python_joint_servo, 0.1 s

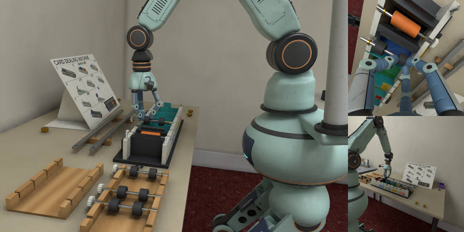R joints -1 26 114 0 37 2, 410 13 114, -8 1 -100, 100 -2 -8, 12, tips 0 -26 146, 7 4 147, -7 4 148. Torso joints 267. Base. Camera 222 853 368, 10 -96 -28, -99 -12 7
arm.servo_j([-0.025, 0.460, 1.981, 0.008, 0.637, 0.035])
arm.gripper.move(0.012)
arm.move_thumb(0.000, -0.026, 0.146)
arm.move_index(0.007, 0.004, 0.147)
arm.move_middle(-0.007, 0.004, 0.148)
torso.move(0.267)
base.move(0.000, 0.000, 0.000)

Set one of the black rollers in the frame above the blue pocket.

arm.servo_j([-0.029, 0.460, 1.981, 0.002, 0.637, 0.043])
arm.gripper.move(0.020)
arm.move_thumb(0.000, -0.006, 0.137)
arm.move_index(-0.020, -0.011, 0.125)
arm.move_middle(0.021, -0.012, 0.125)
